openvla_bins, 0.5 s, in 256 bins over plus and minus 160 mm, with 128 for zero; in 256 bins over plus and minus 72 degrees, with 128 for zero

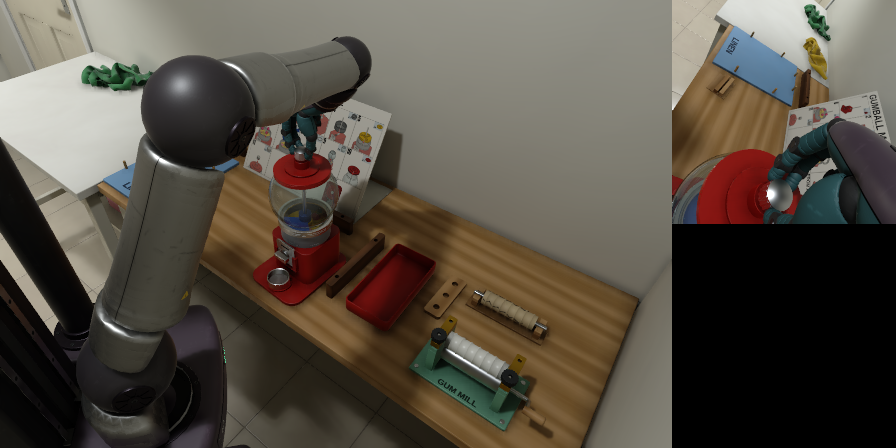R -67 -145 904, 0 75 67, -63 -52 58, 21, tips 13 28 124, 25 63 126, 6 64 125, -10 40 63, -21 39 56. Base. Camera 823, 0 -74 -67

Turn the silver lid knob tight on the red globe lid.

128 128 128 128 188 183 16 129 130 128 128 127 128 128 127 128 128 129 125 127 129 125 128 128 128
